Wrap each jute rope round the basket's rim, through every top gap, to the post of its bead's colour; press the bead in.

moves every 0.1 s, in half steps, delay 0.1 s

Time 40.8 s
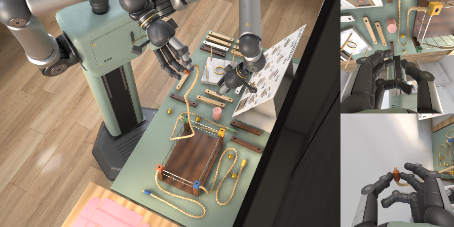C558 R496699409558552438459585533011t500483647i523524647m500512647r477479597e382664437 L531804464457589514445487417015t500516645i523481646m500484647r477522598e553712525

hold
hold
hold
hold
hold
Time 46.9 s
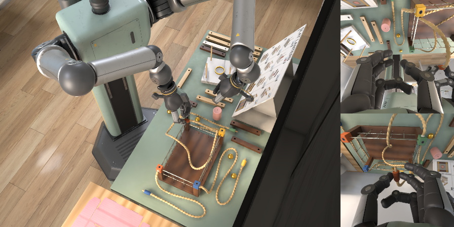C558 R494804432533592480538507592011t500483647i523524647m500512647r477479597e421702405 L526798452462590522444497417015t500516645i523481646m500484647r477522598e547706508

R501510513e506508502 L493496494
L495498503500500500500
hold
hold
L498498499
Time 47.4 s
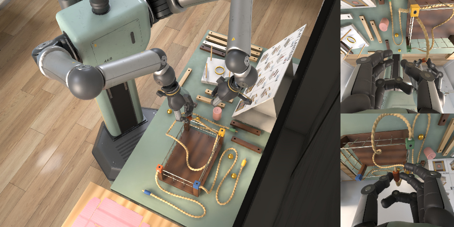C558 R496809437533593484543500590011t500483647i523524647m500512647r477479597e424706405 L525797449464590524444500417015t500516645i523481646m500484647r477522598e544705503

R499498498
hold
hold
hold
L469510460503490505500
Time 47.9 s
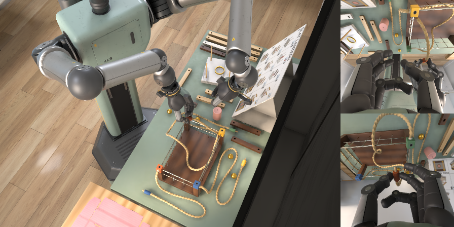C558 R496809437533593484543500590011t500483647i523524647m500512647r477479597e424706405 L525797449464590524444500417015t500516645i523481646m500484647r477522598e544705503

L441522420504480507500
R497500497 L426530413506478508500
L428528437504482507500
L439528473501490504500
L452524501
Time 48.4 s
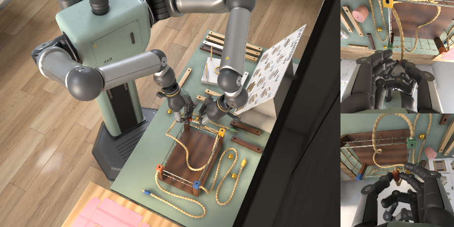C558 R496809436533593484543500590011t500483647i523524647m500512647r477479597e424706405 L510804432455586522457501410015t500516645i523481646m500484647r477522598e543713491

L473514509
L489504503
hold
hold
hold
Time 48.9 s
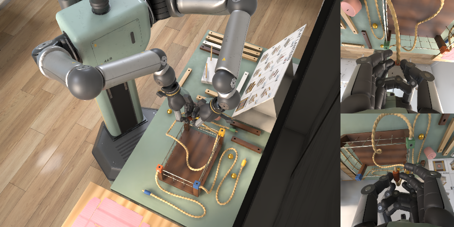C558 R496809437533593484543500590011t500483647i523524647m500512647r477479597e424706405 L505807433455586521458500409015t500516645i523481646m500484647r477522598e544717490

hold
L499498504
hold
hold
hold
Lt500493500i500515496m500512498
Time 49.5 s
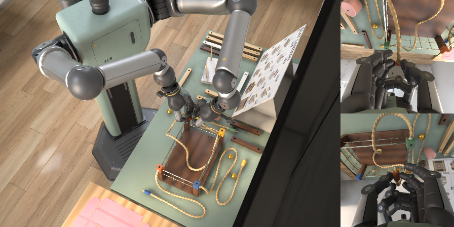C558 R496809437533593484543500590011t500483647i523524647m500512647r477479597e424706405 L505807433455586521458500409015t500516645i523481646m500484647r477522598e544717490

hold
Li500515496
Li500509498
hold
Li500503499
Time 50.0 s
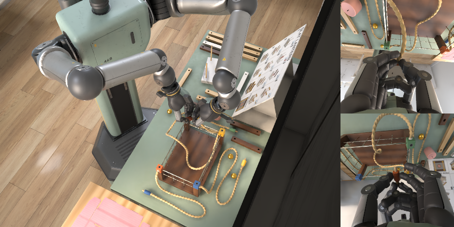C558 R496809437533593484543500590011t500483647i523524647m500512647r477479597e424706405 L505807433455586521458500409002t500512646i523497643m500493646r477522598e544717490

hold
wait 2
Rt500491499m500505499
Rt500494498
Rt500494497
Rt500493499m500507500
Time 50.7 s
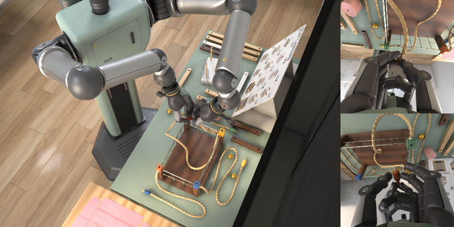C558 R496809437533593484543500590019t500478646i523524647m500515646r477479597e424706405 L505807433455586521458500409002t500512646i523498642m500492646r477522598e544717490

Rt500497500
Rt500500501
Rt500502500
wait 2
Rt500501500
hold
R497498503
hold
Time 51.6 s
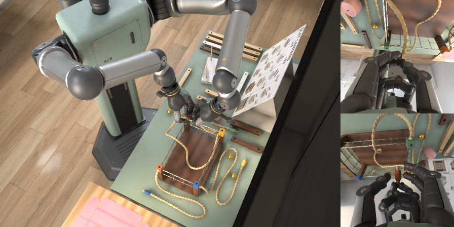C558 R496809437533593484543500590027t500477645i523524647m500521646r477479597e424706405 L505807433455586521458500409002t500512646i523498642m500492646r477522598e544717490

hold
hold
R473486513501500498500 L505504497
R449478527501500496500 L510514492502500499500
R432510537503500488500 L508538492512500495500
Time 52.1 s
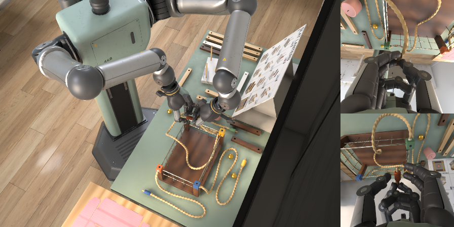C558 R495808438533593484543500590027t500477645i523524647m500521646r477479597e423705405 L506807433454586521458500409002t500512646i523498642m500492646r477522598e544717490

R427552540505502483500 L502562492519500491500
R432572537507502483500e515542483 L498574491522502489500
R446568529506500485500 L498576493520502489500
R467558514 L492576498520500489500
R487546496 L487570503520500489500
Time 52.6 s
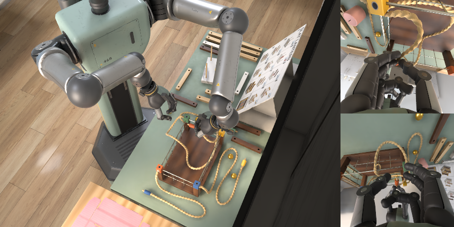C558 R478819447546588488543490590026t500477645i523524647m500521646r477479597e424711401 L507823430461585535458517411002t500512646i523498642m500492646r477522598e535724474

R498528493 L489544503
L493514502503500497500
hold
hold
L499498502
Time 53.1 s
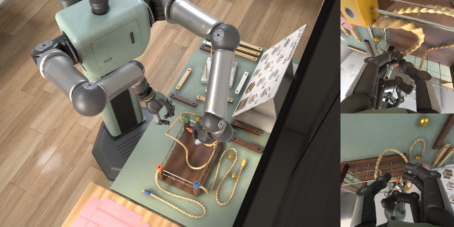C558 R477826447546588488543489590026t500477645i523524647m500521646r477479597e425717399 L506833431465583543459528413002t500512646i523499642m500492646r477522598e529731466

hold
L500500500
R500498500 L500500500
hold
hold
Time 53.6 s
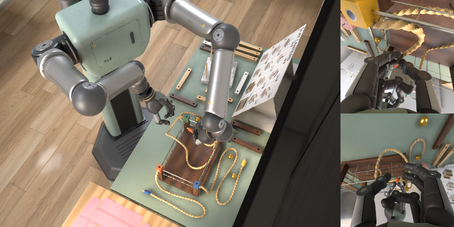C558 R477826446546588488543490590026t500477645i523524647m500521646r477479597e425717399 L506833431465583543459527413002t500512646i523499642m500492646r477522598e529731466

hold
R513512491501502498500 L496504501501498498500
R529524479 L494510500503494497500
R531530477501504498500 L490514499503494497500
R526532482 L487512503503494497500
